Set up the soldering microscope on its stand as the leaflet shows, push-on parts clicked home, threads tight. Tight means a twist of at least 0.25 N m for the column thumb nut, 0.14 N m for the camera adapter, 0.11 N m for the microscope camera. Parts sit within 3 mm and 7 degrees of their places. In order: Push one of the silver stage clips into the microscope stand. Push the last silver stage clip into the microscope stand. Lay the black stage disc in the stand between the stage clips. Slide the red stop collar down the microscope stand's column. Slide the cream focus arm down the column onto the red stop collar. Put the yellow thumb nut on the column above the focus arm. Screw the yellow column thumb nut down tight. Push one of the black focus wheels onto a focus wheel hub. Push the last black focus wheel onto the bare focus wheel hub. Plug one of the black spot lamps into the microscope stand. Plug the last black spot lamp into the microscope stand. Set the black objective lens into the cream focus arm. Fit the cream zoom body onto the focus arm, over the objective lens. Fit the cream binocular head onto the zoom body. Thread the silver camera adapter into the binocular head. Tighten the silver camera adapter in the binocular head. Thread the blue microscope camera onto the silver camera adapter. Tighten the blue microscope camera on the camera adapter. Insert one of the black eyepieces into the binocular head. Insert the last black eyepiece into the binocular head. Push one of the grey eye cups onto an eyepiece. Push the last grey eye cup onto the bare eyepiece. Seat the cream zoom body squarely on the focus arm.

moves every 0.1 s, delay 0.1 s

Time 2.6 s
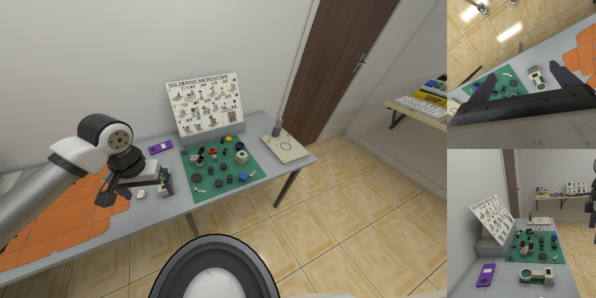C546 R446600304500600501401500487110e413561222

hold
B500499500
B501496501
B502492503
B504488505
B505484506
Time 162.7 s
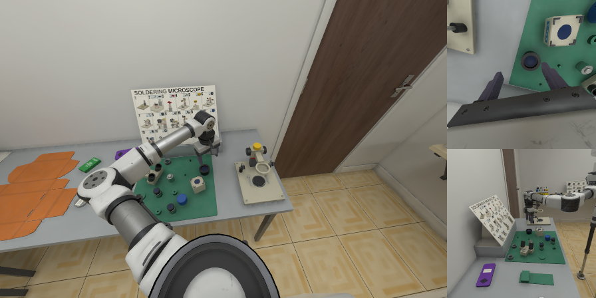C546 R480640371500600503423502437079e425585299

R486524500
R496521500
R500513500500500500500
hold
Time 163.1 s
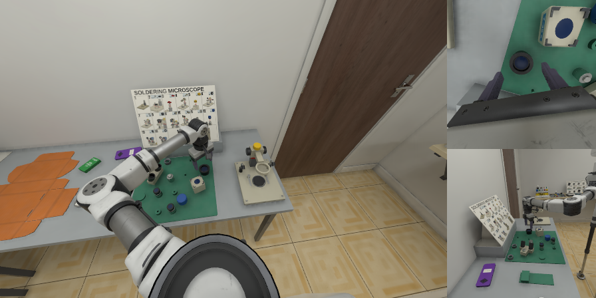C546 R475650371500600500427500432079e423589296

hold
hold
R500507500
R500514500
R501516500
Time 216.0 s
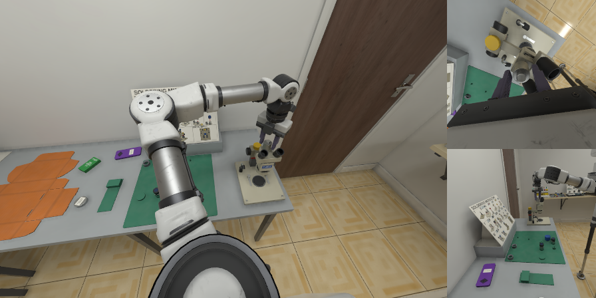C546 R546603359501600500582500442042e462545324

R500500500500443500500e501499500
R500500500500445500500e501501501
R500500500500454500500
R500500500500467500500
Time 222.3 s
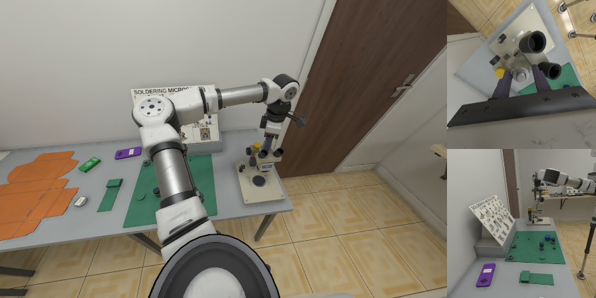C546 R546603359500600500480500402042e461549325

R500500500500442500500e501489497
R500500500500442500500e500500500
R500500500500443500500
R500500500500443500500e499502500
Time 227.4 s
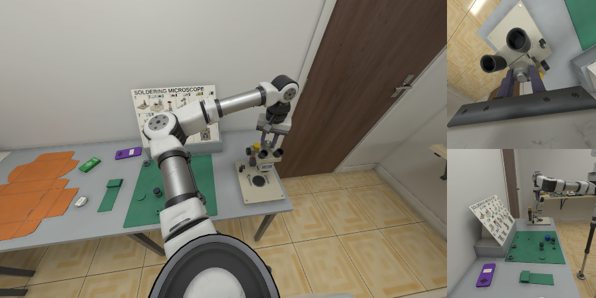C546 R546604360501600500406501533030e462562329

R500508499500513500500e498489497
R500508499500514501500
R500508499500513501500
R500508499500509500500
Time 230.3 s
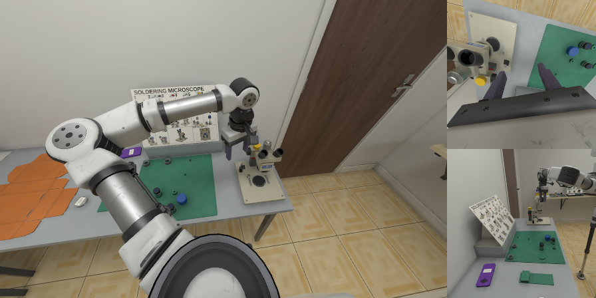C546 R512601343500600502419501441065e432550304

R466521484499465500500
R467521483500465500500
R467521483500466500500
R466521483500466500500
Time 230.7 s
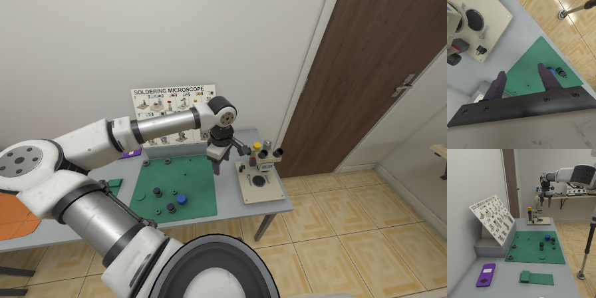C546 R497610337500600501459501409065e422551289

R466521483500465500500
R466521483500465500500
R467521483500465500500
R467521484500465500500
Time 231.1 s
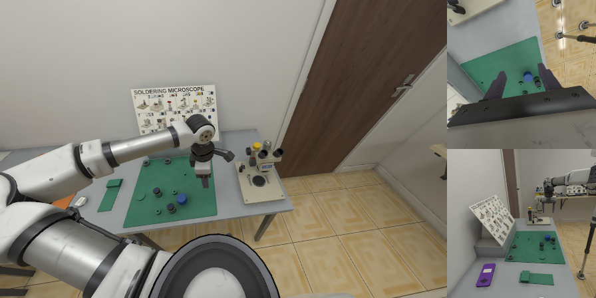C546 R483619330500600501509501400065e415552273

R467521484500466500500
R467522483500466500500
R468524484500467500500
R472527486500471500500
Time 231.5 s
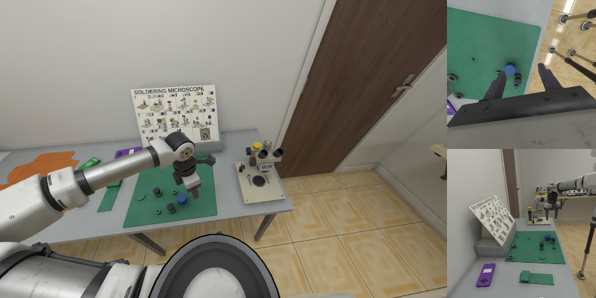C546 R469628323500600501556501417065e411554256

R477530489500476500500
R485534493500484500500
R492536496500491500500
R497532498
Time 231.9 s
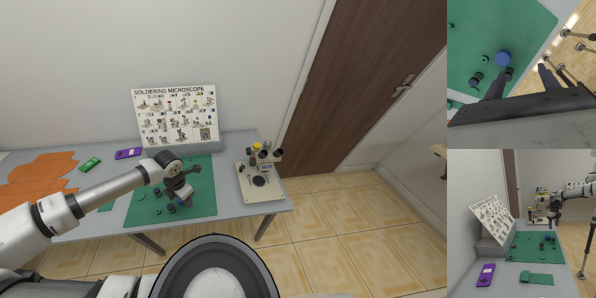C546 R460642319500600501579500438065e409559247

R499525500
R500514500
hold
hold
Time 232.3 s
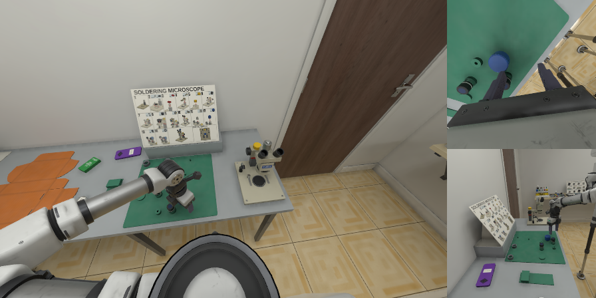C546 R459651318500600501580501440065e408565248

R500500500
R499500501
R496500507
R492500513
R488500519
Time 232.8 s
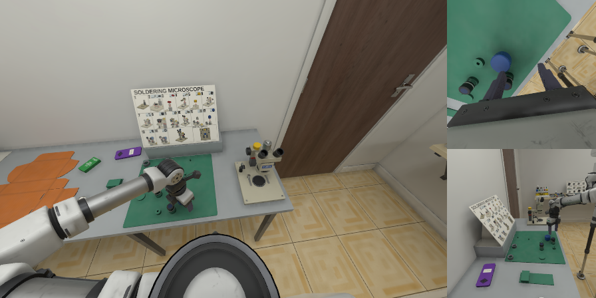C546 R458651320500600501580501439065e408565249

R486500522
R488500520
R491500515
R494500509
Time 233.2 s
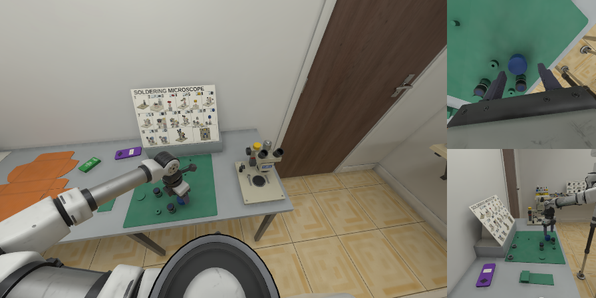C546 R453651328500600501580500439065e408565253

hold
hold
hold
R500509499
R500517499
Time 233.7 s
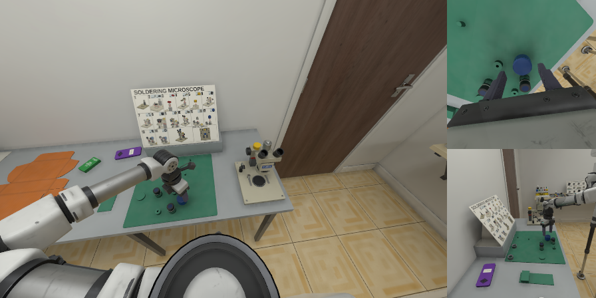C546 R452651330500600501580501439065e408566254

R500519500
R500517500
R500516500
R500514500
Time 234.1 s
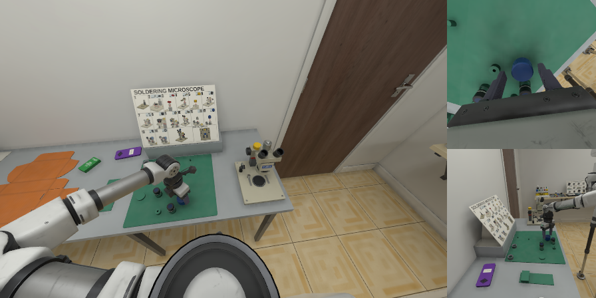C546 R452658330500600501580500439065e408569256

R500509500
hold
hold
R500500500500500500460
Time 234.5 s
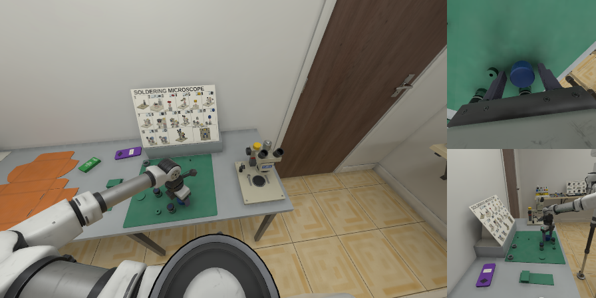C546 R452662330500600501580501439065e408572256

R500500500500500500460
R500500500500500500460
R500500500500500500460
R500500500500500500460
R500500500500500500490
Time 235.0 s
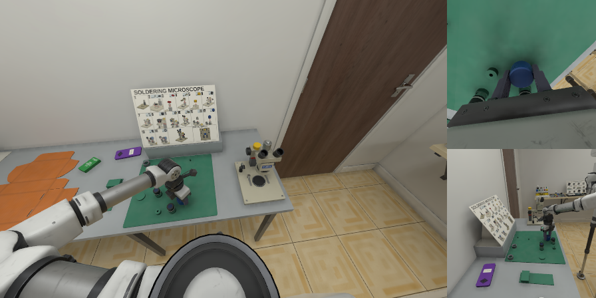C546 R452662330500600501580501439043e408572256

R500500500500500500490
R500500500500500500490
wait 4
R500489500
R501477500
R502464501500498501500
R507456502500495500500
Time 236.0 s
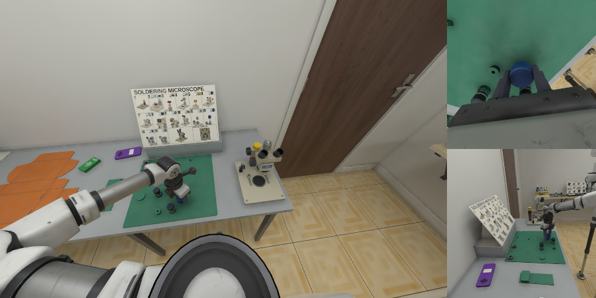C546 R453658330500600501580501439042e408569255

R519452506500488500500
R533454510499480500500
R543459514499474500500
R548464516500470500500
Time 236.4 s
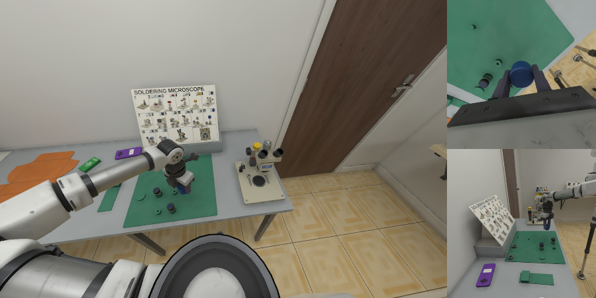C546 R460638332500600501589501454042e410558259

R550467517500469500500
R551467517500468500500
R552467517500468500500e523480544
R552468517500468500500e522492544
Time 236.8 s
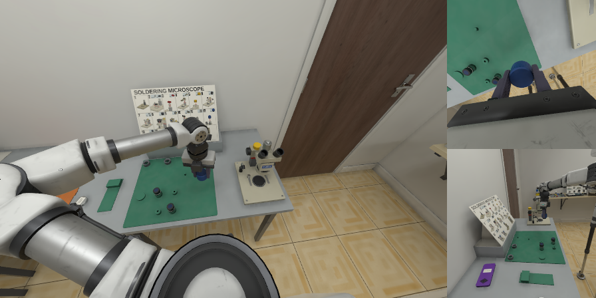C546 R481623339500600500600500497042e417549277

R551468517500468500500e524500545
R551468518500468500500e526501544
R551467518501468500500e532495542
R552467517501468500500e536495541
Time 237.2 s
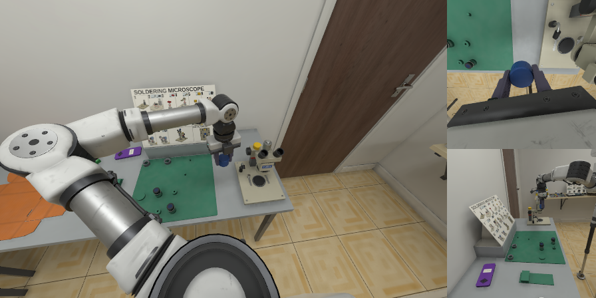C546 R504609346500600500591500542042e428546296

R552468517501469500500e539494538
R551468517500469500500e542494536
R551468518500468500500e545486530
R550470517500469500500e545488526
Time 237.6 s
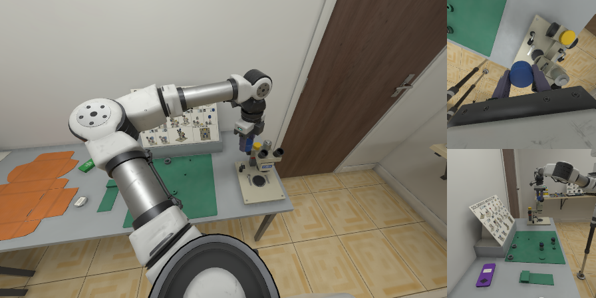C546 R526595353500600500563500578042e445543312

R543479515501473500500e540497523
R534492512501479499500e531501517
R519508507501487499500e517503510
R507517502
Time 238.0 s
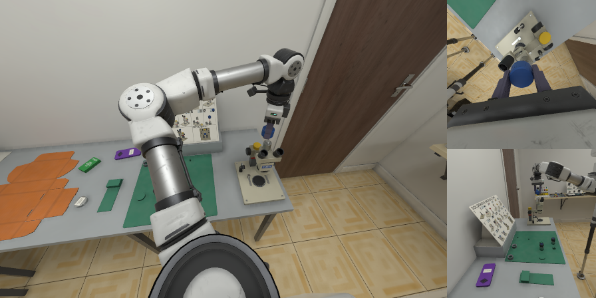C546 R544587359500600500528500596042e462541322

R500513500
R499505500
hold
hold
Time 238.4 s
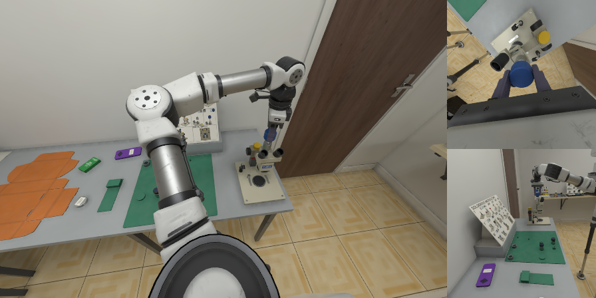C546 R546592360501600500524499597042e462543323

R500502500
R500504500
R500506500
R500506500
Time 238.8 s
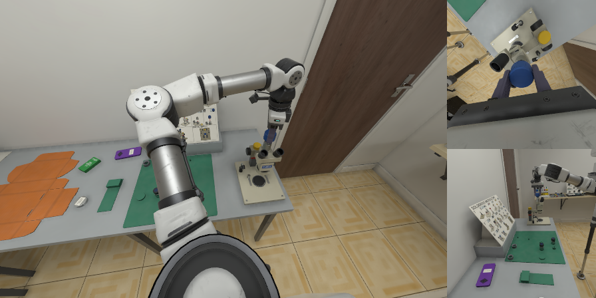C546 R546593360501600500524499597042e462543323

R500506500
R500505500
R500503500499500500500
hold
hold
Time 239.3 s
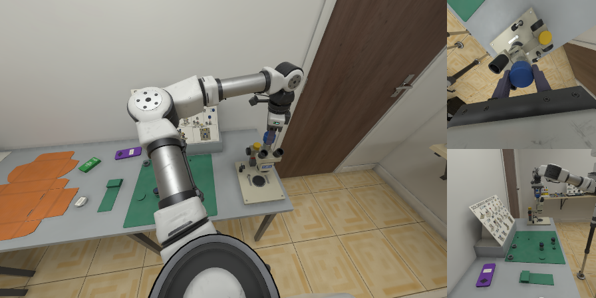C546 R546595360501600500524499597042e462544324

R500502500500514500504
R500502500500529500500
R500502500499543500500
R500502500499552500500
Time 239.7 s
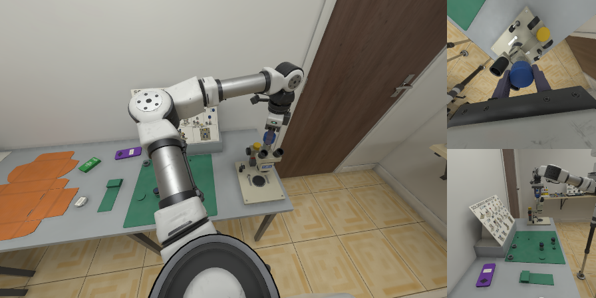C546 R546595360501600501542499591042e462545324

R500502500500557500500
R500502499500557500500e500518506
R500502500499557500500
R500502500499558500500
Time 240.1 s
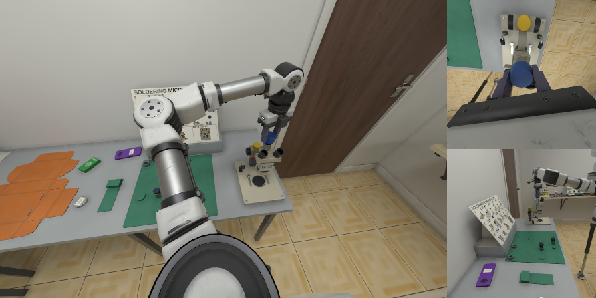C546 R546595360501600501594499535042e462551326

R500502499500558500500e499499499
R500502499500558500500
R499502500499558500500
R499502500499557500500e500500500
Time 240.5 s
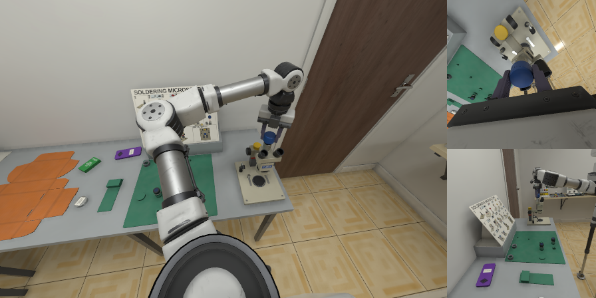C546 R546595359501600501589499454042e462553327

R499502500500557500500e500496499
R499502500500558500500
R499502500500558500500e501502501
R499502500500557500500e500497499
